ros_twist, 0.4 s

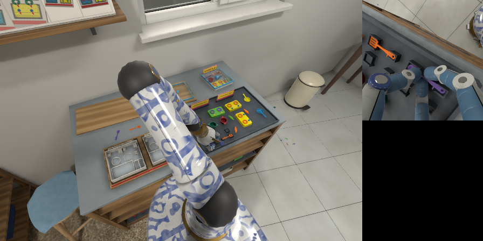R 328 -223 25, -8 -48 -87, 9 87 -48, 6, tips 0 -11 146, 10 5 146, -10 5 146. Base. Camera 7 118 782, 55 -27 -79, -44 -90 0

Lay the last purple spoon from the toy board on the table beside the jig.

twist: {linear: {x: 0.000, y: 0.000, z: 0.020}, angular: {x: 0.00, y: 0.00, z: 0.00}}
gripper: {position: 0.003}
thumb: {thumb_x: 0.000, thumb_y: 0.000, thumb_z: 0.000}
index: {index_x: 0.000, index_y: 0.000, index_z: 0.000}
middle: {middle_x: 0.000, middle_y: 0.000, middle_z: 0.000}
cmd_vel: {linear: {x: 0.000, y: 0.000}, angular: {z: 0.000}}
